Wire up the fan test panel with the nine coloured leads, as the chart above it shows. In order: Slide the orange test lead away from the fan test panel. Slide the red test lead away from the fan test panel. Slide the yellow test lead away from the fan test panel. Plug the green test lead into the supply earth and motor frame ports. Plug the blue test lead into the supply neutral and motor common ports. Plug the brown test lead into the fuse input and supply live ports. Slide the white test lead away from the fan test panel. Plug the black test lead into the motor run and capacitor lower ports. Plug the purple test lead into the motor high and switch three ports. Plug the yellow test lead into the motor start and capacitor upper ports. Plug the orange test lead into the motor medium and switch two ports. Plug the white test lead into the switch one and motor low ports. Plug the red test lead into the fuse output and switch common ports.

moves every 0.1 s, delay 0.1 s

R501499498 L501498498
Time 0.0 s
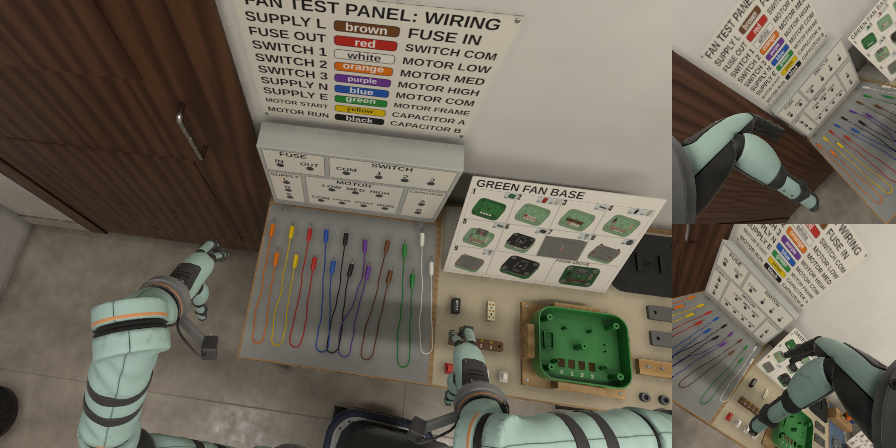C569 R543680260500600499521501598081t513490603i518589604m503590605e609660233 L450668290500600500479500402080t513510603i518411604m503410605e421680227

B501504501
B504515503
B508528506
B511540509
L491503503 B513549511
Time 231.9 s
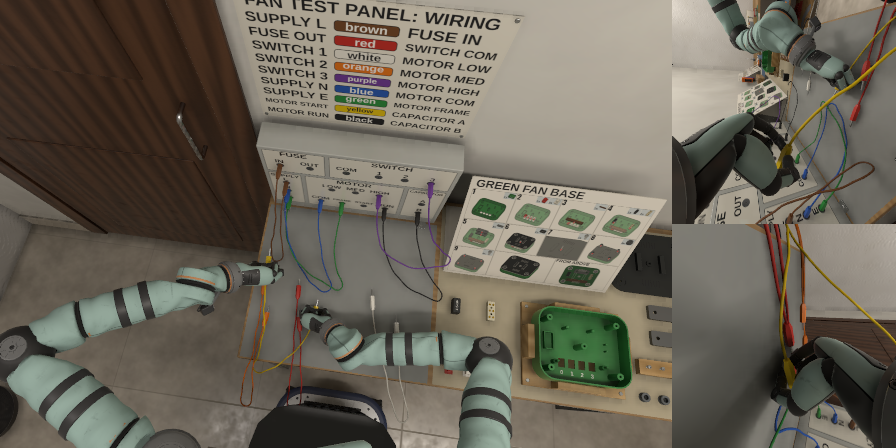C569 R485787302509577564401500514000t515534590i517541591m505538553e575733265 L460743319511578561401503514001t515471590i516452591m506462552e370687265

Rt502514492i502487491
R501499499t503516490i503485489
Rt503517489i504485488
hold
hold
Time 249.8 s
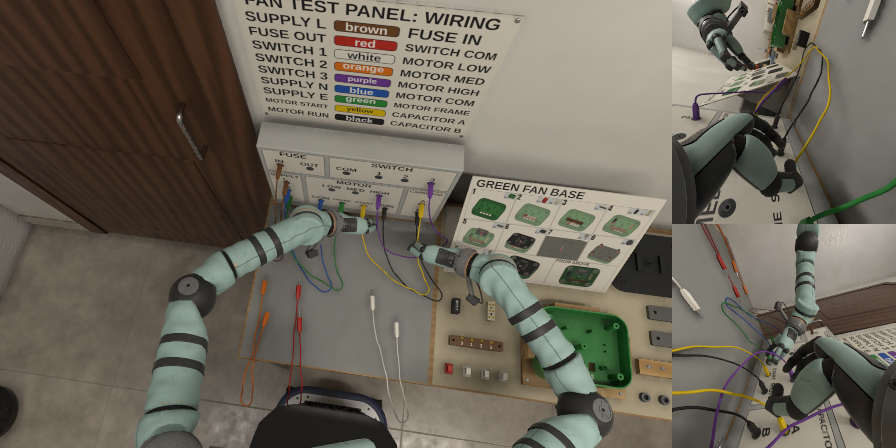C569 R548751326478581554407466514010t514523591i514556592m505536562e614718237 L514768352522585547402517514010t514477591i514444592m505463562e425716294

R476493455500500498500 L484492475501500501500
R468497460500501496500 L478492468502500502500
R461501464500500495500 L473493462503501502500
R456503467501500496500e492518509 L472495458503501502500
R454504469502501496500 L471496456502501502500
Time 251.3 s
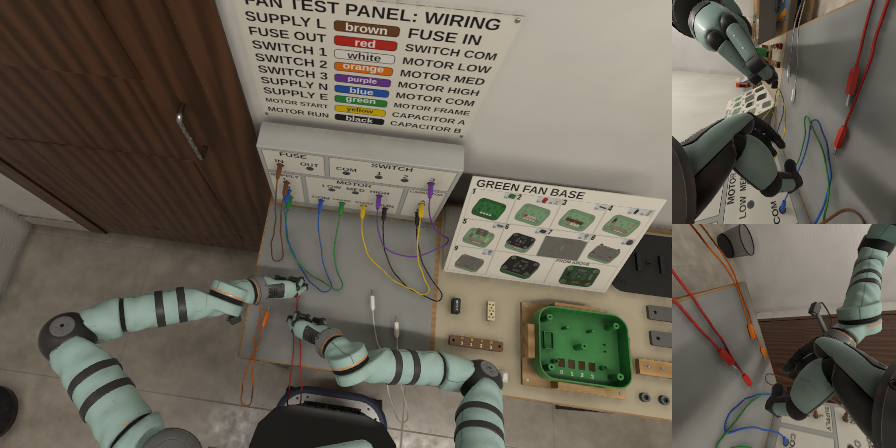C569 R476763293504580560403490520010t514523591i514556592m505536562e567748257 L468764316515579559402505517010t514477591i514444592m505463562e376703272

R452513503502501494500 L472503503502501502500
R454514503502501494500 L472505501502501502500
R464515502502501495500 L474510498502500502500
R476514502501501497500 L478515495502500502500
R489510501 L485513494502500502500
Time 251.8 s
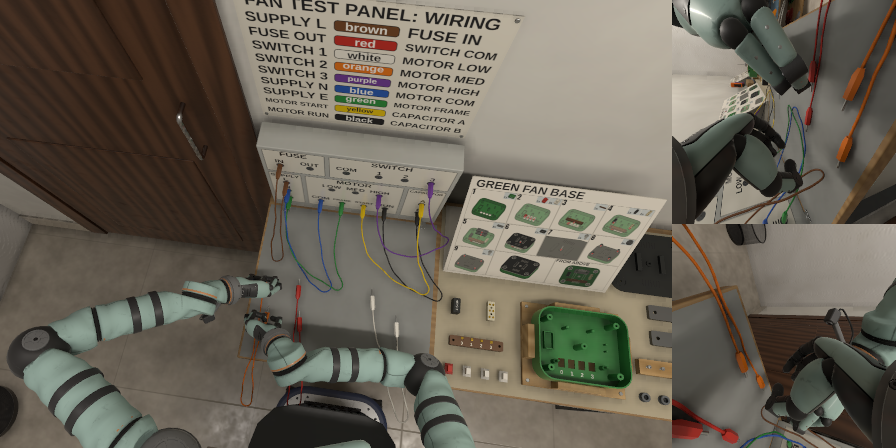C569 R454771295514577562403499523010t514523591i514556592m505536562e542749258 L452770317513577562402502519010t514477591i514444592m505463562e370698265

R498506500500500499500 L492509495
R502503500 L498505496501500501500
hold
hold
R501499499
hold
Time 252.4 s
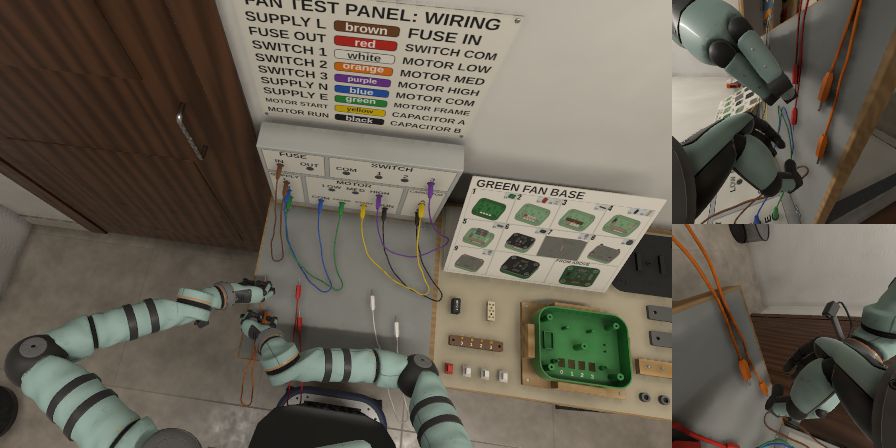C569 R453773295515577562403500523010t514523591i514556592m505536562e541749258 L450773316512577563402500519010t514477591i514444592m505463562e368700263

hold
L502499499
R502499499 L503499499
hold
L501498499
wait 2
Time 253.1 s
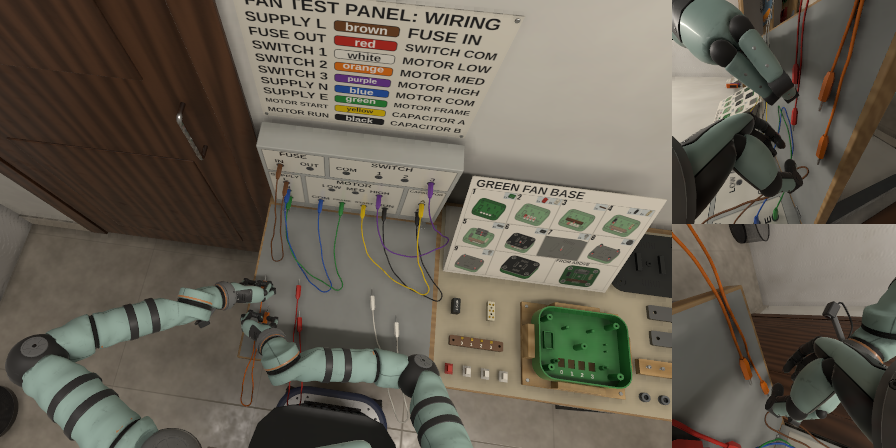C569 R453773295515577562403500523010t514523591i514556592m505536562e542750258 L451773316512577563402500519010t514477591i514444592m505463562e369701263

R501503499 L501503499500499500500
R501508499 L502508499500497500500
R501513499 L503513498500495500500
R501518499 L502518498500494500500
R501519499 L501519498501496500500
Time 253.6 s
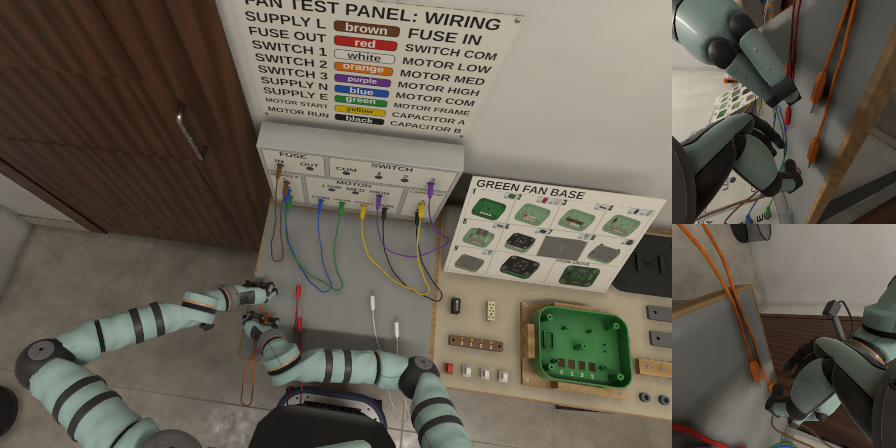C569 R453779295515577562403500523010t514523591i514556592m505536562e542751257 L451779316508577563401500512010t514477591i514444592m505463562e369710261

R501518499e502501499 L501517498501498500500
R501515498 L501514499
R501510499 L501511499
R501507499 L501507499
R501504499 L500503499
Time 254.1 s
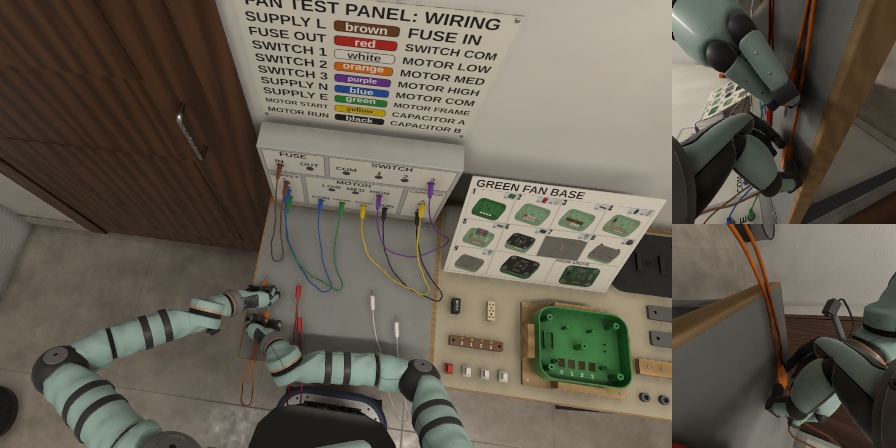C569 R454787295515577562403500523010t514523591i514556592m505536562e543752256 L451787316507577564401500510010t514477590i514444592m505463562e370717260

L500502499
hold
hold
R500502499t501504500i501495500 L500501499t501496500i501504500
L500500499
R501503499 Li501505500
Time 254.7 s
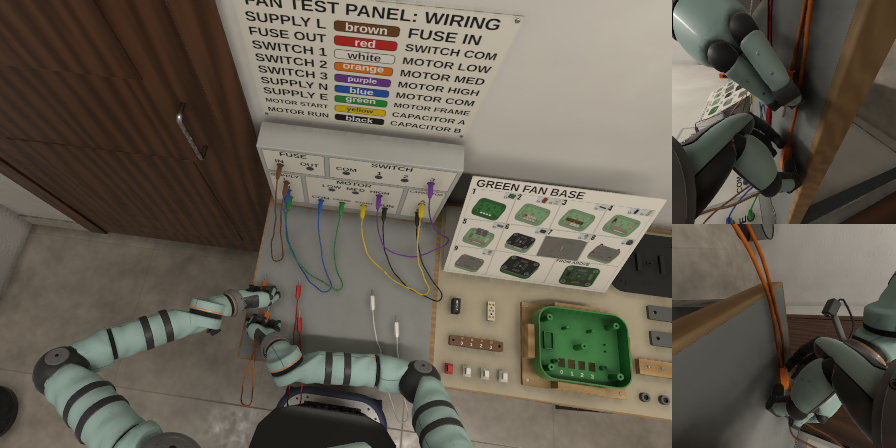C569 R453787295515577563403499523009t514524591i514555592m505536562e543752255 L451787316507576564401500510009t514476590i515445591m505463562e370718260

Rt500502500i500499500 Li500505500
Rt500502500 Lt500498500
Lt500500501i500504501
Rt500502500i500499500 Lt500503500i500504500
Ri500499500 Lt501499499i501502499
Lt502490495i502509495m500500498
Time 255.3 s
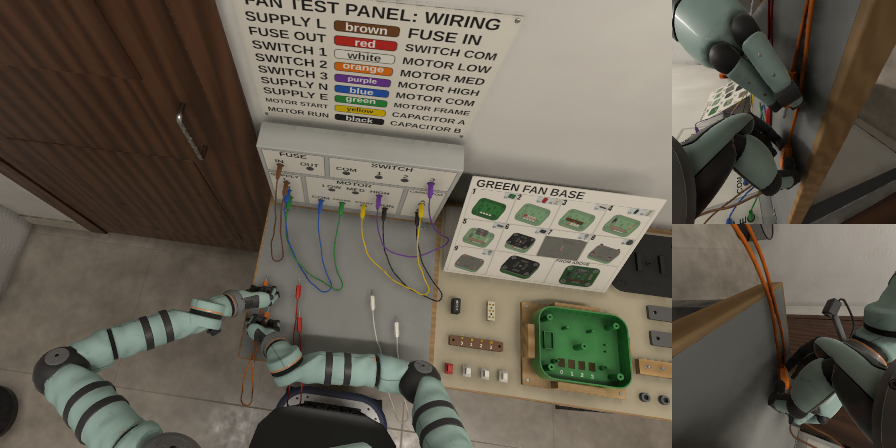C569 R454787295514577563403499523005t514528590i514556592m505536562e543752255 L451787316507576564401500510005t514474590i515450592m505463562e370718260

Rt501502500 Lt502483491i503515490m500500497
Lt502482490i503516489
Ri500500501 Lt502482490i503517489m500500497
Rt501502500 Li503517490m500500497
hold
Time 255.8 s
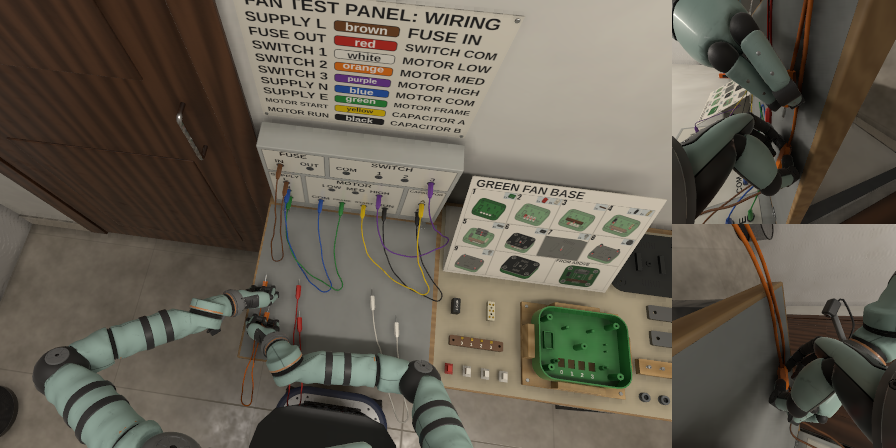C569 R454787295514577563403499523004t514530590i514556591m505536562e543752255 L451787316507577564401500510001t515471589i516452590m505463559e370718260

Lt503483490m500500497
Rt500502500
R501502499
R501501499 Li504517489m500500498
Rt500502500
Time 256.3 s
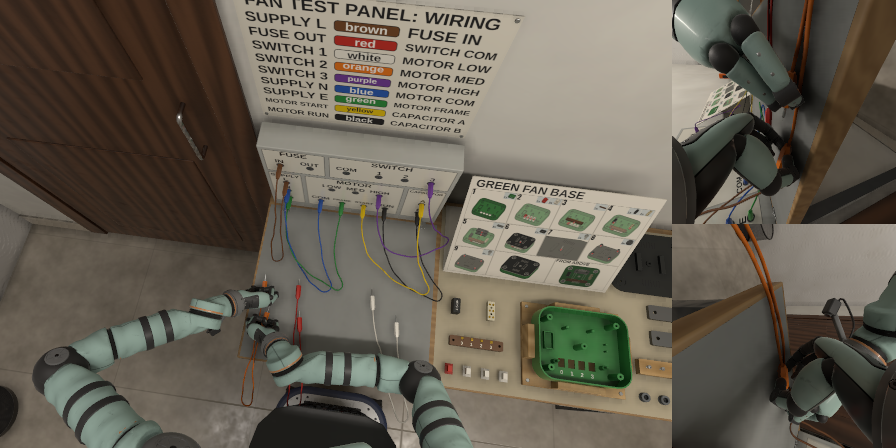C569 R454787295514577563403499523002t514532590i514556592m505536562e543752255 L451787316507577564401500510000t515471590i516452591m505463555e370718260

R501500499
R501499499t500498500i500499500 Lm500499499
Rt502506496i502491496m500500499
Rt502513491i503484491m500500497
R501499499t503518488i504481489
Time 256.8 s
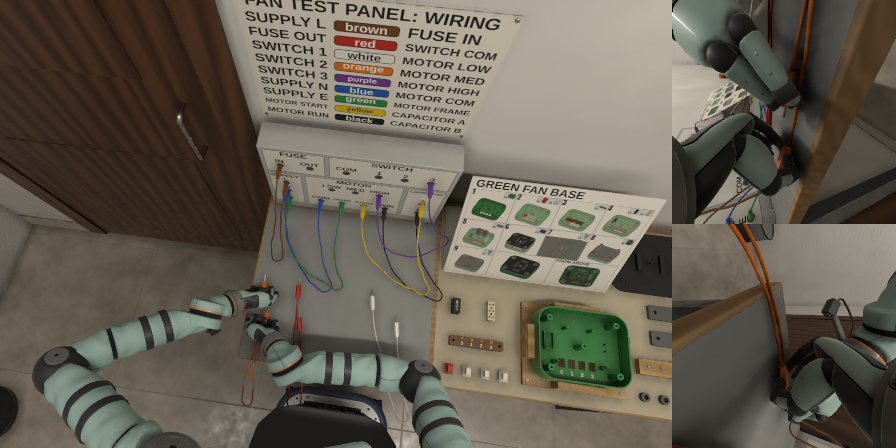C569 R454787295515577562403500523001t514532590i514555592m505536562e543752255 L451787316507577564401500510001t515471589i515452591m505463553e370718260

R501499499m500500497
Rm500500497
hold
Rt502514491i503484491m500500499
Rt501503497i502491496m500500503
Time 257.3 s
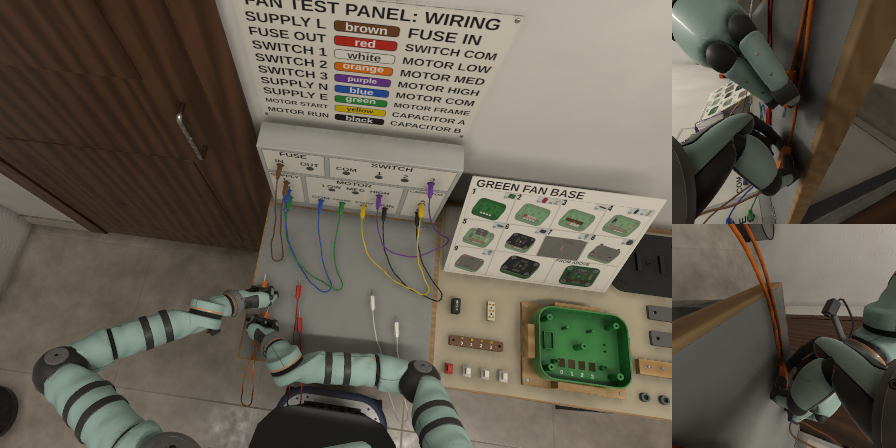C569 R454787295515577562403500523000t515533590i515554591m505536557e543752256 L451787316507577564401500510001t515471589i515452591m505462553e370718260

R501499499t499493500i499499499m500500505
Rt499490501i498502500m500500505
Rt499490501
Rt500494501i499503501
Rt500498500i499502501
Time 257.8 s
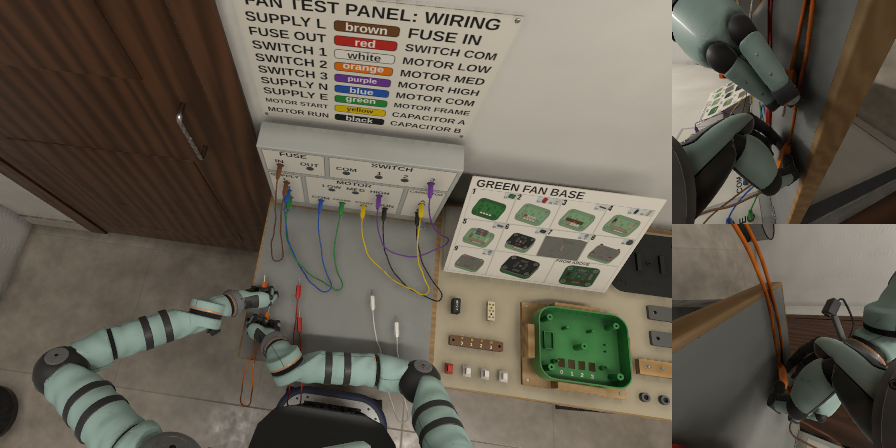C569 R454787295515577562403500523009t514524590i515555591m505536562e543752256 L451787316507577564401500510001t515471589i515452591m505462553e370718260

hold
hold
L500500499
R500496500 L500499499
R500494499 L500498499
R501491499 L498495500
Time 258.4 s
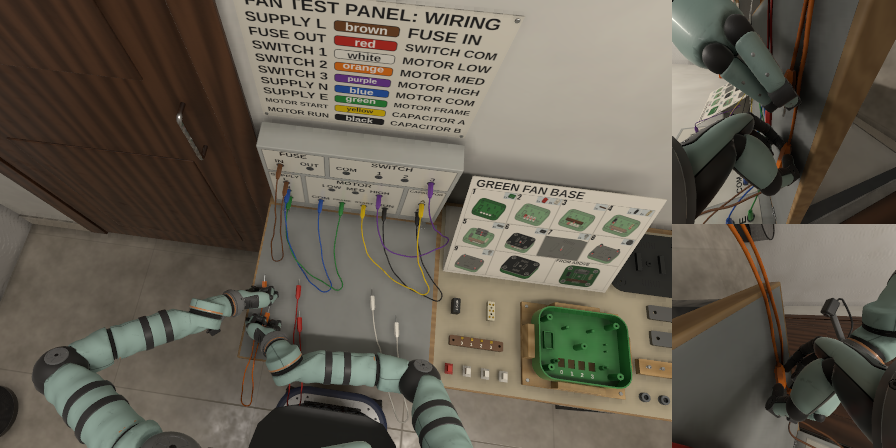C569 R454786295515577562403500523011t514523590i514556592m505536562e543752256 L451787316507577564401500510001t515471589i515452591m505462553e370718259

R501488499i500499500 L496492500t501485492i503515490m500500499
R501484499 L493488500t500490495i502511493
R501480499 L489485500t499494497i501508495
R501481498 L486482500i501508495
R500485499 L484480502
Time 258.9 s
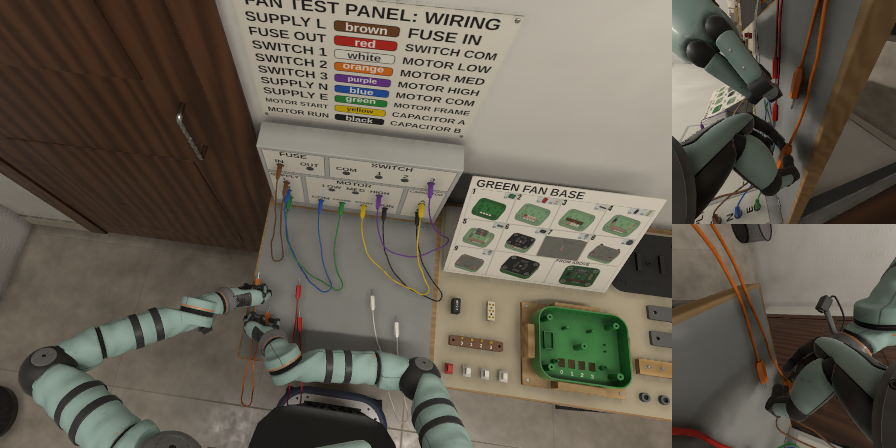C569 R454778295515577562403500523011t514523590i514556592m505536562e542751257 L445780316507576564401500510002t515472590i515453591m506462552e367709258

R500490499 L487482501t501492497
R501494499 L491485500
L496490500
hold
hold
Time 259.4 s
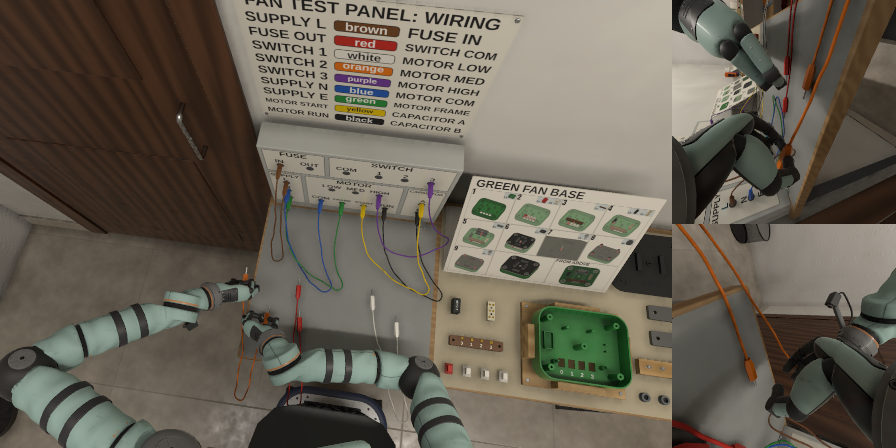C569 R454775295515577562403500523011t514523590i514556592m505536562e542750257 L441774317507576564401500510002t515472590i516453591m506462552e365700258

Re501496503
Re502488512
Re503477521
Re502469525
Re500465525
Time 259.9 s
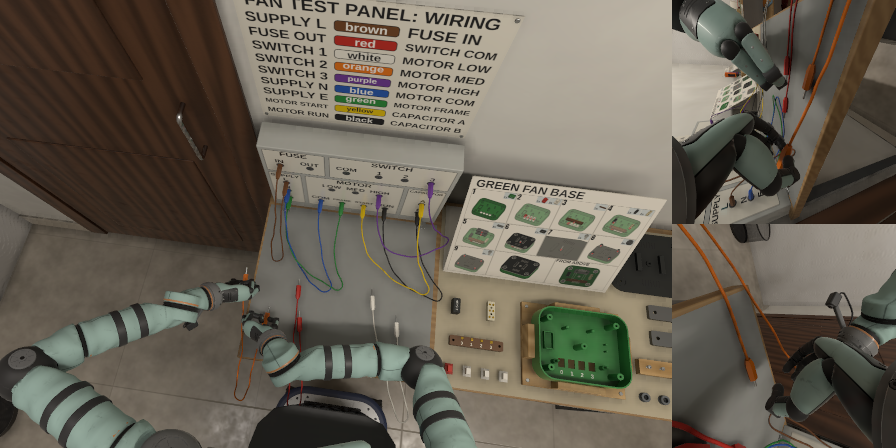C569 R454775295515576563403500523011t514523590i514556592m505536562e543745262 L441774317507577564401500510002t515472590i516453591m506462552e365700258

Re497465523
Re497476514
hold
hold
hold
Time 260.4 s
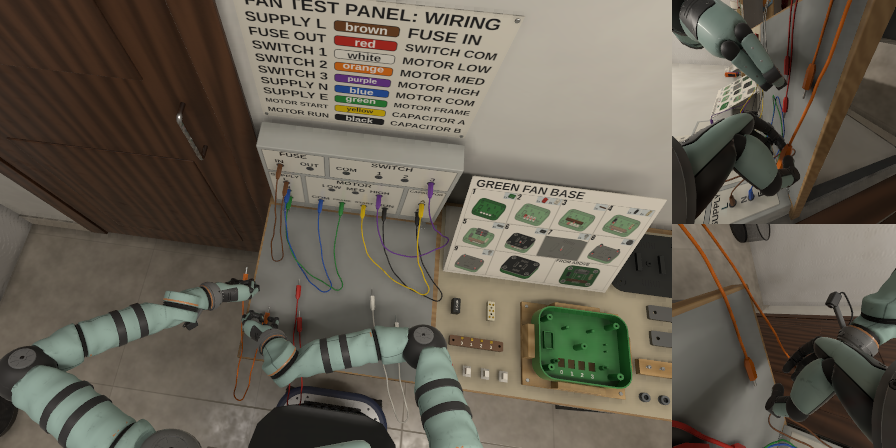C569 R454775295515577562403500523011t514523590i514556592m505536562e543731271 L441775317507577564401500510002t515472590i516453591m506462552e365700258

hold
R500504499
R499510499
R500515499
R500519499
R500519499501501500500
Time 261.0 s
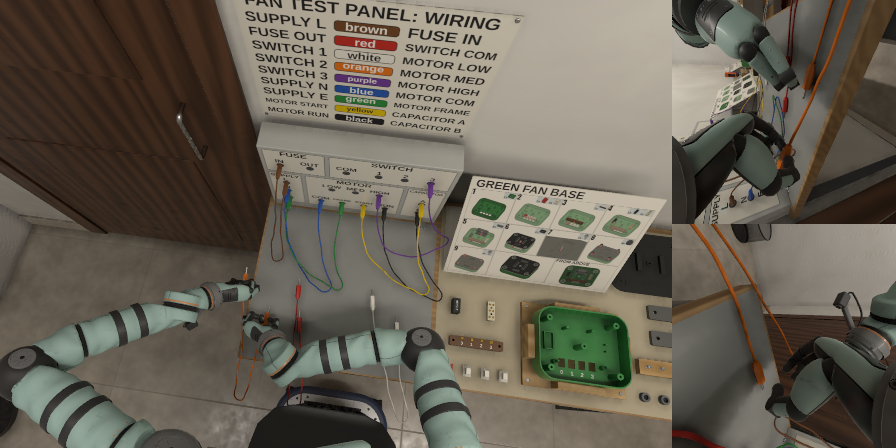C569 R453781295515577562403500523011t514523590i514556592m505536562e542735269 L441775317507577564401500510002t515472590i516453591m506462552e365700258

R500515499e496505497
R501509499
R501505499
hold
hold
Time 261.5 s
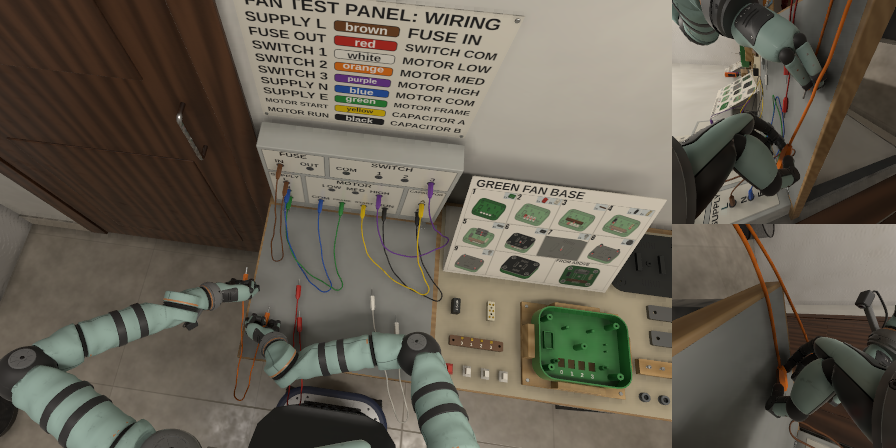C569 R453787296516576563403500524011t514523590i514556592m505536562e541736268 L441774317507577564401500510002t515472590i516453591m506462552e365700258

hold
Rt501502500i501497500
Rt501505500i501495500
hold
Ri500495500
R502500499i500495500
